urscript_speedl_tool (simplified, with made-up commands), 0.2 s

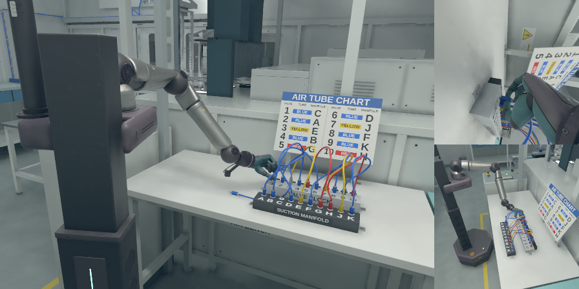R 260 498 1186, 78 56 -30, 42 -10 90, 1, tips 14 35 106, 18 58 108, 7 45 63, -10 43 55, -22 42 51. Base. Camera 554, 1 29 96, 100 -2 0

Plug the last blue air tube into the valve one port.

speedl(in_tool([0.013, 0.001, 0.001, -0.02, -0.22, -0.01]), a=5)
rq_move(255)
set_thumb([0.000, 0.000, 0.000])
set_index([0.000, 0.000, 0.000])
set_middle([0.000, 0.000, 0.000])
set_ring([0.000, 0.000, 0.000])
set_little([0.000, 0.000, 0.000])
set_base([0.000, 0.000, 0.00])
